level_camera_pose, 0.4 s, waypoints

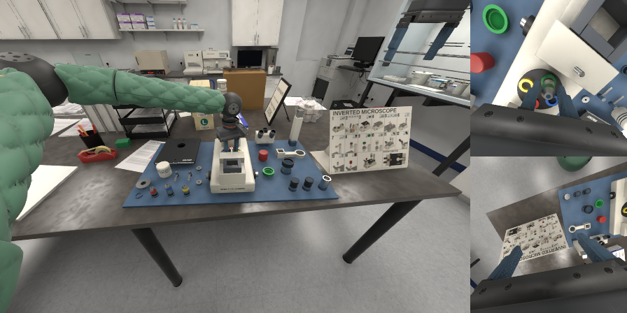R 508 40 541, 0 100 0, -100 0 -3, 110. L -18 402 574, 0 100 1, -91 0 -41, 35. Base. Head -1 36. Camera 1416, 0 60 80, 100 0 0
R627510385500600500400500497110 L496601394500600501409500459035 B500500500 E500500

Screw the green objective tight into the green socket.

L496601393500600500436500423035
